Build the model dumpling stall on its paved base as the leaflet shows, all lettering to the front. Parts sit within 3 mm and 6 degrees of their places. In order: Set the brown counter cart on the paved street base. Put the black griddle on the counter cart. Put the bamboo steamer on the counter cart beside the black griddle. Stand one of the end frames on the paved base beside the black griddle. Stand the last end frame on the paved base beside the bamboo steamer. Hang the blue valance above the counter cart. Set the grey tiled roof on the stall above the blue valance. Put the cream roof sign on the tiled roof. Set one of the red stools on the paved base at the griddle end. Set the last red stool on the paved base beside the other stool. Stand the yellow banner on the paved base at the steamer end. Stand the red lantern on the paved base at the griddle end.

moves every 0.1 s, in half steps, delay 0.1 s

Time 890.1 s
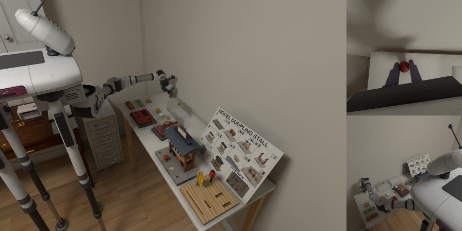C534 R497703634534588533570500428025e399651569

R487446417500502500500
R483450399
R481456391498504500500
R482458387
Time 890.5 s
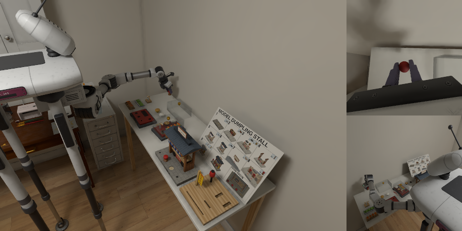C534 R495691620534588533569500428025e389647571

R484460387498504500500
R483462385
R485466384498504500500
R485472382498504500500e481488499
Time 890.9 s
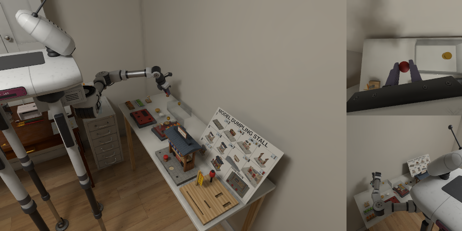C534 R491683597535588532568500426025e381641571

R487478382498504500500e487488499
R488482381498504500500e496484499
R488486379498504500500e504480499
R488490379498504500500e515490500
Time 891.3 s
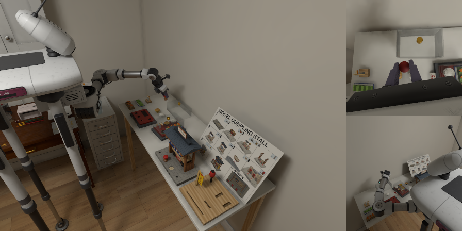C534 R488678574536588531566500425025e378638570

R490494379500506500500e521490501
R492496378
R492500378500504500500
R494502378498504500500
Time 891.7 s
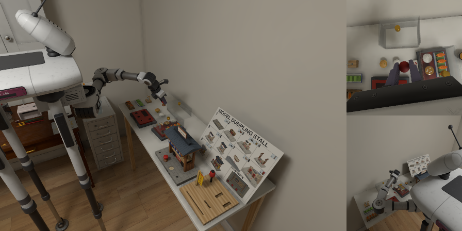C534 R485677550537588530563500423025e382635570

R492506378498506500500
R492510378498506500500
R492512378e585490487
R494516380500504500500e596492482
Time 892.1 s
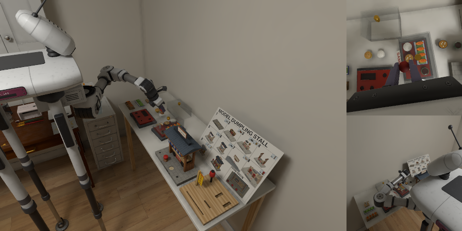C534 R483678525538588528561500421025e394631569

R495518382500504500500e603490474
R495522382500506500500e609490464
R494524380e615494456
R496524379498504500500e620498443
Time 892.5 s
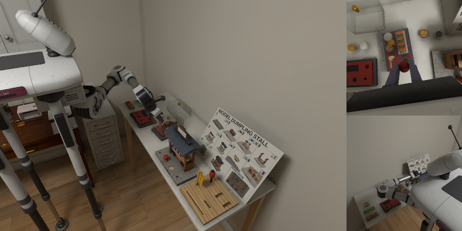C534 R482682501538588527559500419025e415629564

R499524381498506500500e619498431
R503524382e616494419
R509522382500506500500e606468407
R520520382500506500500e598468399
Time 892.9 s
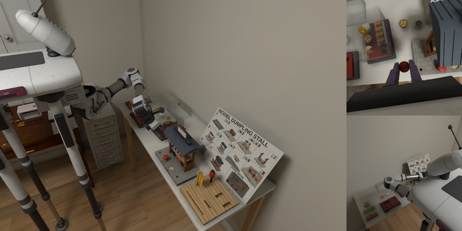C534 R482686478539588526556499417025e439628551

R531518385500506500500
R542518388498506500500
R549516393498508500500
R553518398500508498500
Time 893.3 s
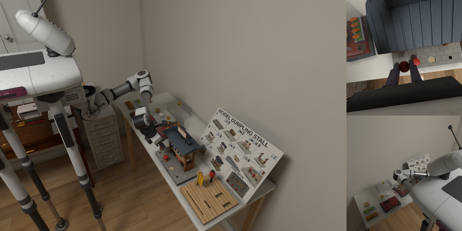C534 R487690454540588525553500415025e457625529

R551528415500506498500
R543542442
R532548471498504500500
R520540491
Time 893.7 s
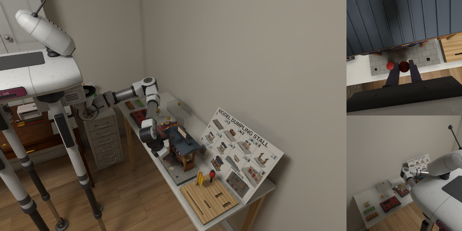C534 R497696437541588523550500413025e467628513

R510526499
R504512501
hold
hold
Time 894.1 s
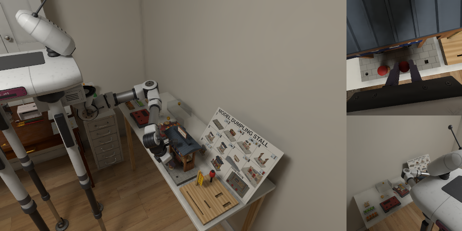C534 R499702436541588522548499413025e468632511

R500500502
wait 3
R500502500
R500506502502498500500
R500510502
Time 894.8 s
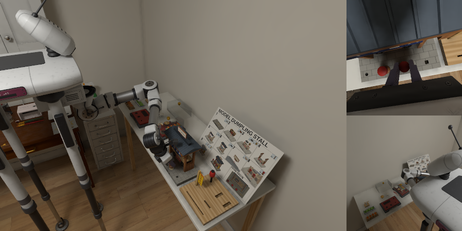C534 R500702436541588522549499413025e468632512

R500510500e502514501
R500510500e502514500
R500510500
R500512500
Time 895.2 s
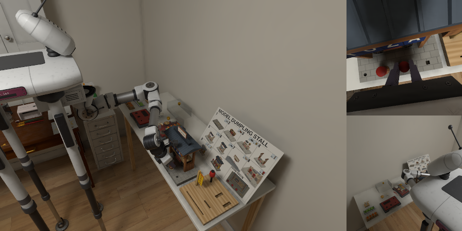C534 R500704436541588523549500413025e468634511

R500510500
R500510500
hold
hold
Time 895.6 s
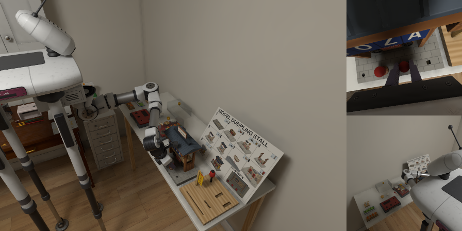C534 R500706436541588523549500413025e468635511

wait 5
R500502500500500500519
hold
hold
R500502500
hold
hold
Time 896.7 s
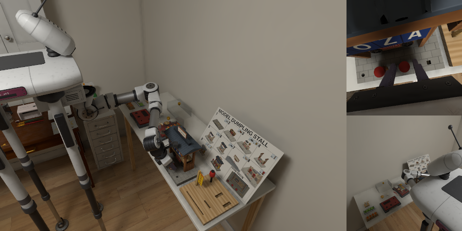C534 R500706436541588523549500413044e469635511

R496492499
R490478494
R484462486
R477452475
R478450454502500501500
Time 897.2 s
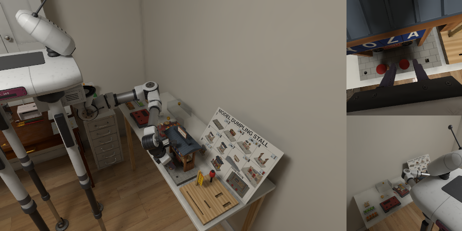C534 R498702435541588523549499413044e468633510

R486452427
R506454408503500503500
R530452408505500503500
R555448416
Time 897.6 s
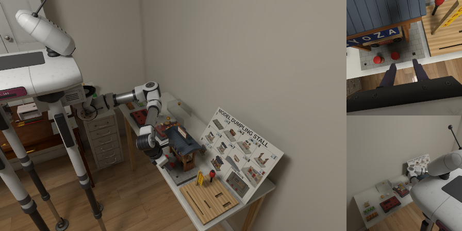C534 R495692422540588524549501413044e471628498

R570448427504500501500
R582452442504500501500
R593458458504500501500
R593466474
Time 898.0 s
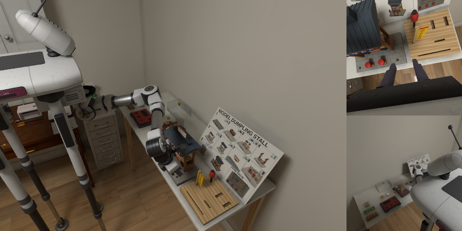C534 R508682407539588527549505413044e472625480

R583476487502500500500
R565490498
R544506503
R524514506
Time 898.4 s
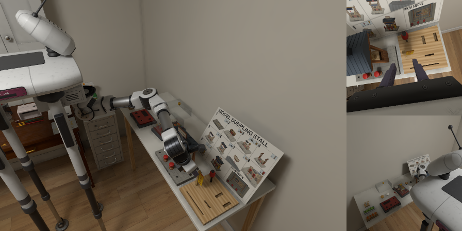C534 R524677403538588529550507413044e471624471

hold
hold
hold
hold
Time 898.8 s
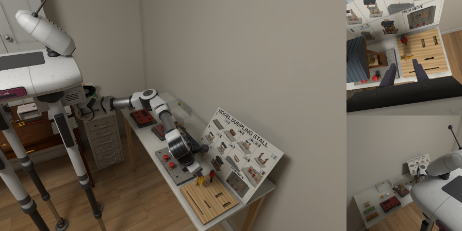C534 R527678404539588529549507413044e472625471

hold
R509508494500500502516
R516516490
R519528493
R517534504
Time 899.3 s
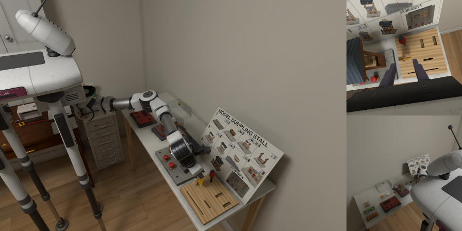C534 R529680402538588529549507413053e472626469

R516538513
R516536513e505526511
R513532509
R510524508
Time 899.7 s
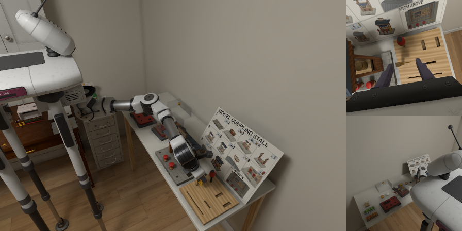C534 R532688404538588529549507413060e473630469

R505512505
hold
R500502500
hold
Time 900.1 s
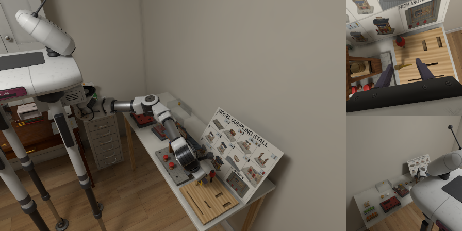C534 R533690405538588529549507413060e473633470

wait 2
R500498500500502500460
R500500500500502500460
R500500500500500500460
hold
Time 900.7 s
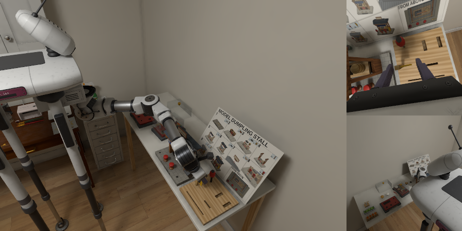C534 R533690405538588528549507413060e473633470

hold
R500500500500500500460
R500500500500500500490
R500500500500500500490
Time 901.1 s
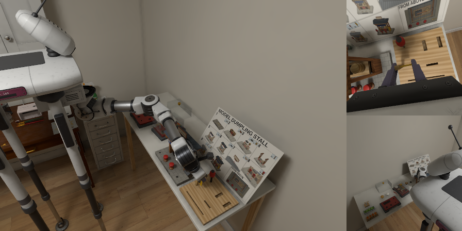C534 R533690405538588529549507413037e473633470

R500498500500500500490
R502488500
R501474498
R498462499
R492452500
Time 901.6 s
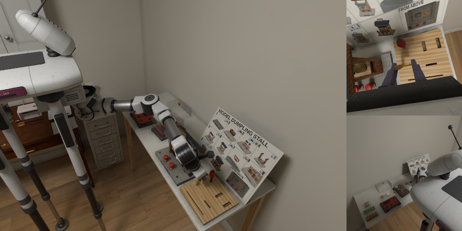C534 R534687405538588529549507413037e473632470

R480438509500500498500
R463426516498500499500
R440422525495500497500
R423430532496500499500
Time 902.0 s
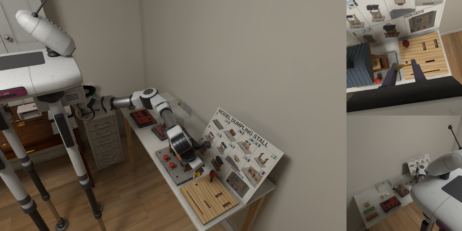C534 R528674407539588527549505413037e472625474

R410450537493500498500
R407476538493500498500
R424522536
R450560529496498501500
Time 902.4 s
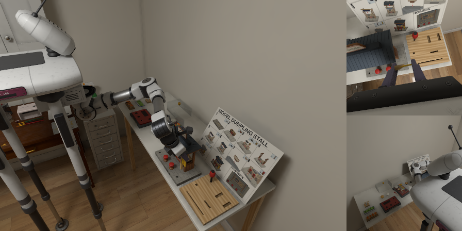C534 R511666414542588523548500412037e469617488

R483578521e509542527
R503572514
R512554507
R510536506
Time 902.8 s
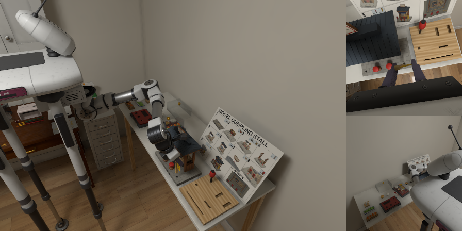C534 R508680418541588522549499413037e470623494

R505518503
hold
R500502500
hold
hold
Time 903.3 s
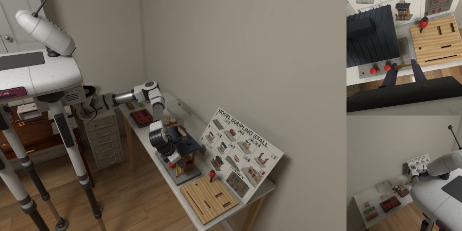C534 R509683418541589522549499413037e471625495

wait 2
R500502498500502500500
R501506496
R501510496500502498500
R500510498
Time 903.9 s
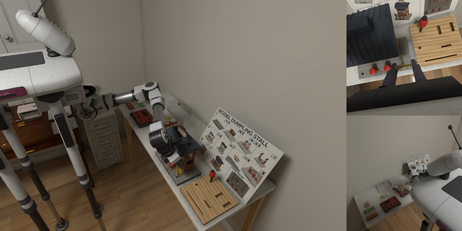C534 R509684418541588522548499413037e471625495

R500510500
R500510500
R500512500
R500512498
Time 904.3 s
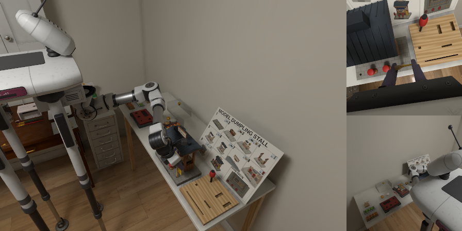C534 R509686418542588522548499412037e471626495

R500514498
R502514500
R502512500
R501510498
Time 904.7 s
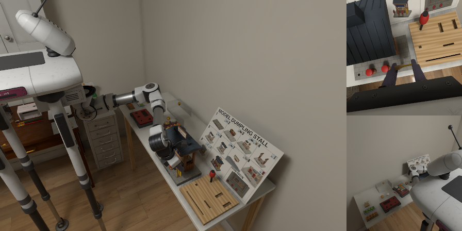C534 R509689418542588522548499412037e472627494

R501508498
hold
hold
R500500500500500500500
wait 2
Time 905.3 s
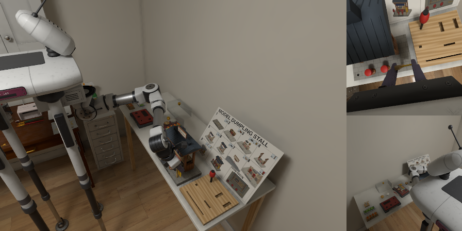C534 R509689418541588522548500412037e472628494

hold
R500500500500500500515
hold
hold
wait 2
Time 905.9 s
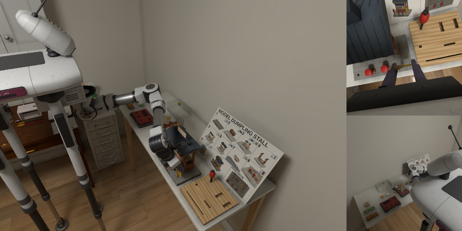C534 R509689418542588523548500412044e472628494

hold
R498496499
R492484494498500500500
R485470489
R481458488
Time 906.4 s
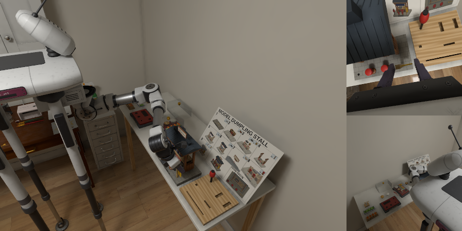C534 R508688417541588522548499412052e472627494

R482450488
R495442487
R515436488
R546432486
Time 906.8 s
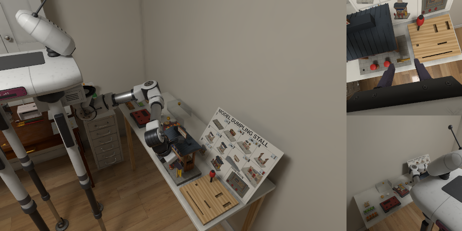C534 R505679415541588522548499412052e471622492

R572436484
R592452481
R600478481502500500500
R602508480
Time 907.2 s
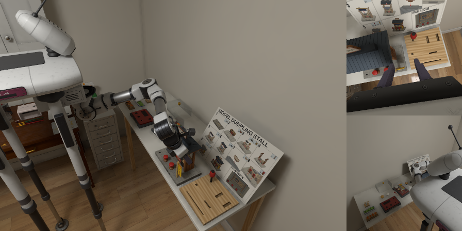C534 R518666411541589522548499412052e470618486

R595538484
R579562494
R561574505
R544572510
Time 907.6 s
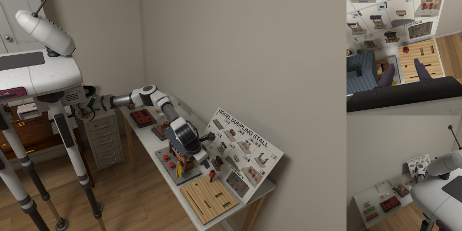C534 R536672408541589523549500413052e472623476

R530560511
R519544510
R512526507
R505514505
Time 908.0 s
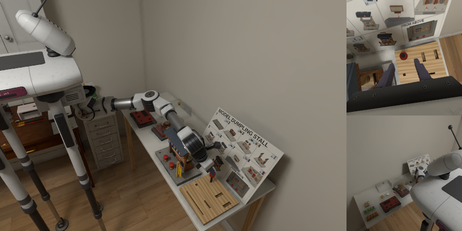C534 R543683410541588523548500412052e473630475

hold
hold
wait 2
R505512503502500500497
R512526507502498500497
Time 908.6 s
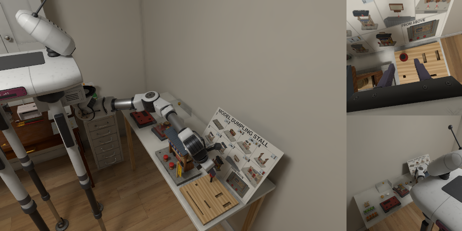C534 R544685411541588522548500412052e473631475

R517538510
R519540510
R517542510
R517538510
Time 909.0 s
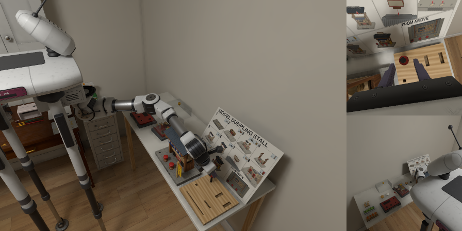C534 R547692413541588524549500413049e474634475

R515532509
R512524505
R505514503
hold
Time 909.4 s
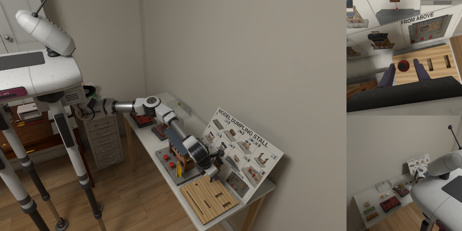C534 R550698414541588524549500413049e474638474

hold
hold
R500500500500500502460
R500500500500500502460
R500500500500500500460
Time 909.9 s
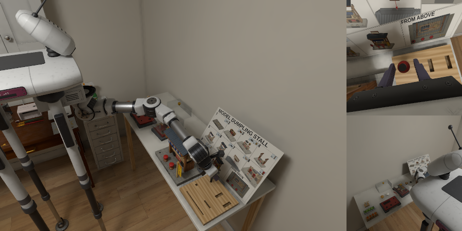C534 R550699415541588524549501413049e474638474

hold
R500500500500500500464
hold
R500498500
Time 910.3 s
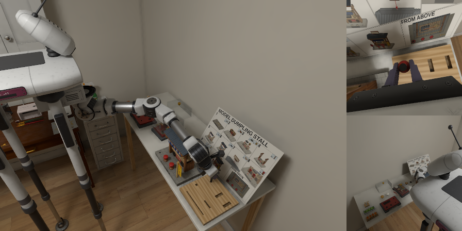C534 R550699415541588524549501413027e474638474

R500488500
R500474500
R500460500
R500450500e499486502
